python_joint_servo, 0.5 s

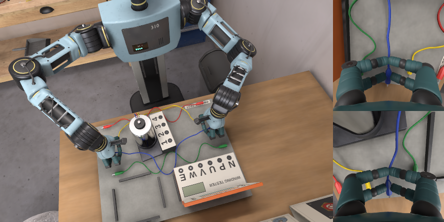R joints 114 55 -121 94 110 -71 42, 510 -265 51, 3 17 -98, 98 -17 0, 0, tips 19 -5 109, 19 7 109, -19 11 107, -19 -11 107. L joints 67 30 -57 87 73 -98 52, 537 117 52, 5 -19 -98, -100 -7 -4, 0, tips 19 6 108, 19 -6 108, -19 -11 108, -19 11 108. Torso joints 598. Base. Camera 818 -99 848, -47 9 -88, 31 95 -7
right.servo_j([1.986, 0.963, -2.110, 1.642, 1.926, -1.246, 0.733])
right.gripper.move(0.000)
right.move_thumb(0.019, -0.005, 0.109)
right.move_index(0.019, 0.007, 0.109)
right.move_middle(-0.019, 0.011, 0.107)
right.move_ring(-0.019, -0.011, 0.107)
left.servo_j([1.165, 0.530, -0.989, 1.513, 1.278, -1.718, 0.900])
left.gripper.move(0.000)
left.move_thumb(0.019, 0.006, 0.108)
left.move_index(0.019, -0.006, 0.108)
left.move_middle(-0.019, -0.011, 0.108)
left.move_ring(-0.019, 0.011, 0.108)
torso.move(0.598)
base.move(0.000, 0.000, 0.000)

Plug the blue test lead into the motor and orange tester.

right.servo_j([1.817, 0.833, -1.904, 1.309, 2.267, -1.186, 0.496])
right.move_thumb(0.019, 0.008, 0.098)
right.move_index(0.019, -0.011, 0.092)
right.move_middle(-0.019, -0.004, 0.095)
right.move_ring(-0.019, 0.005, 0.094)
left.servo_j([1.044, 0.603, -0.813, 1.697, 1.408, -1.453, 1.032])
left.move_thumb(0.019, -0.005, 0.099)
left.move_index(0.019, 0.010, 0.093)
left.move_middle(-0.019, 0.006, 0.093)
left.move_ring(-0.019, -0.007, 0.093)
